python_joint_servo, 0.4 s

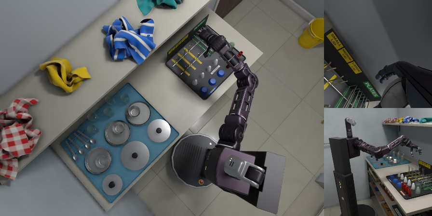R joints 130 105 -104 87 50 -73 4, 320 -687 265, -10 -38 -92, 84 -52 12, 62, tips 13 2 104, 20 77 105, 5 77 105, -8 34 56, -18 33 50. Torso joints 714. Base. Camera 373 4 1290, 6 -20 -98, -96 -29 0
arm.servo_j([2.267, 1.837, -1.821, 1.512, 0.878, -1.268, 0.070])
arm.gripper.move(0.062)
arm.move_thumb(0.013, 0.002, 0.104)
arm.move_index(0.020, 0.077, 0.105)
arm.move_middle(0.005, 0.077, 0.105)
arm.move_ring(-0.008, 0.034, 0.056)
arm.move_little(-0.018, 0.033, 0.050)
torso.move(0.714)
base.move(0.000, 0.000, 0.000)

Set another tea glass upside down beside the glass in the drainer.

arm.servo_j([2.229, 1.692, -1.925, 1.517, 1.051, -1.182, 0.395])
arm.move_thumb(0.012, 0.001, 0.104)
arm.move_ring(-0.009, 0.034, 0.056)
arm.move_little(-0.018, 0.033, 0.049)
